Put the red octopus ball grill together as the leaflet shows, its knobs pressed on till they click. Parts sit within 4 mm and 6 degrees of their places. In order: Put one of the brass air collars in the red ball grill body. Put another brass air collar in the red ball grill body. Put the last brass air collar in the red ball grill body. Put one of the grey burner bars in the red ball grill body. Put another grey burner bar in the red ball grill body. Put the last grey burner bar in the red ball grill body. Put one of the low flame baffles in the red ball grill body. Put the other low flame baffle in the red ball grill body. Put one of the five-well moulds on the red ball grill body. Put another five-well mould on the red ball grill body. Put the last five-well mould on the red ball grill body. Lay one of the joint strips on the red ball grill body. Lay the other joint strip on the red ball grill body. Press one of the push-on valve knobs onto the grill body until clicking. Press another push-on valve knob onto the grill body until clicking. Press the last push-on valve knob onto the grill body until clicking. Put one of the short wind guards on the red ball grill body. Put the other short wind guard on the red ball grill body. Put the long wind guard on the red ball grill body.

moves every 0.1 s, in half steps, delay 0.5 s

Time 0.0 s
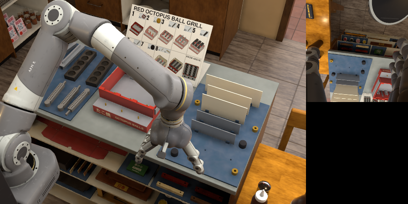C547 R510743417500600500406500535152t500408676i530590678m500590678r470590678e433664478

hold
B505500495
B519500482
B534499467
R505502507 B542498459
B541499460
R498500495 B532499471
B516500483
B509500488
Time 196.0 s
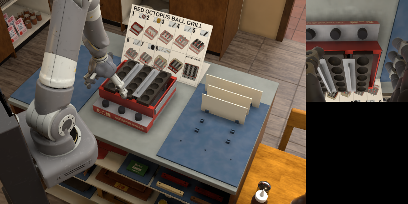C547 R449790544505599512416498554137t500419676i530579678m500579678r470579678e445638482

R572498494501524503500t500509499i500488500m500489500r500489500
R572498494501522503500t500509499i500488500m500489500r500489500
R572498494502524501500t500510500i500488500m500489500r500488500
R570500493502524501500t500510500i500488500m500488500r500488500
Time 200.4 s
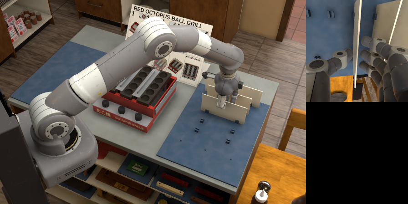C547 R571802534507599514543484589014t500480676i530517678m500517678r470517678e498678478

Rt500505500i500495500m500495500r500495500
Rt500505498i500498499m500497499r500497499
Rt500516492i500493496m500492496r500492496
Rt500526485i500487493m500486493r500487493
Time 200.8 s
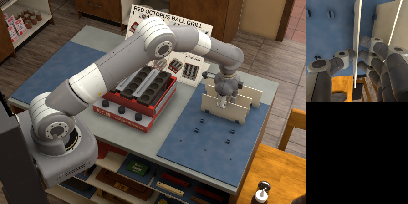C547 R571802534507599514543484589005t500485676i530512678m500512678r470512678e498678478

Rt500528483i500485492m500485492r500485492
Rt500528484i500485493m500484492r500485493
hold
Rm500484493
R500496500
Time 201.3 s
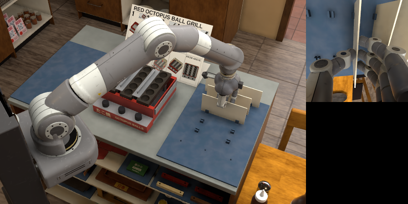C547 R571802534507599514543484589000t500488676i530509678m500509678r470509678e498678478

hold
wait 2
R498468499
R493440501500496500500
R468430508498476499500
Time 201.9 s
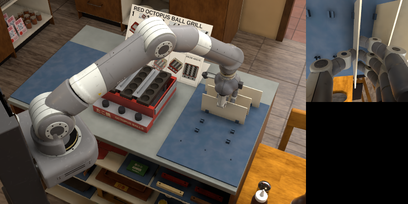C547 R571802534507599514543484589000t500489675i530509677m500508678r470508678e498678478

R439438514496456500500
R425446520493446501500
R418452521493440501500
R415454522495438502500
R415454522496438503500
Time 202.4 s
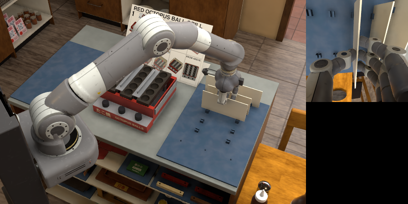C547 R570793535507599514539484591000t500489675i530509677m500508678r470508678e495671476

R415454522496436503500
R415456522496436503500
R415458522498438504500
R417462522500438504500
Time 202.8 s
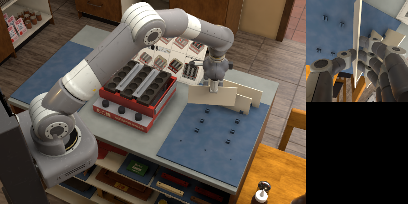C547 R555783538503599512504487599000t500489675i530509677m500508678r470508678e489663474

R419474522500440504500
R425490520501444503500
R437514518501454503500
R455532512501466503500
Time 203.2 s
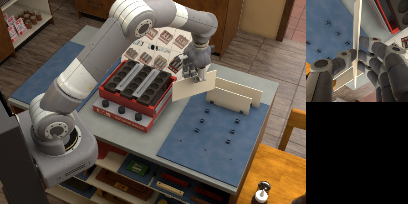C547 R536773543497599510457490590000t500489675i530509677m500508678r470508678e482654472

R474544506501480503500
R487546502501492503500
R497526501
R500506500
